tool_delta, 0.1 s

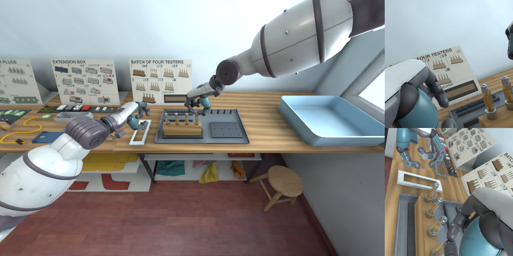R 20 391 489, -1 100 -1, -85 -1 53, 0, tips 23 44 134, 27 71 137, 9 55 79. L -217 411 471, 39 80 45, -7 51 -85, 10, tips 24 -36 133, 26 -80 135, 9 -54 93. Base. Head 0 45. Camera 545, 0 71 71, 100 0 0

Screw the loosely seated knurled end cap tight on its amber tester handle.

R501500501500500515500t506529481i506474480m500500500 L499500500500500500501t500500500i500500500m500500500 B500500500
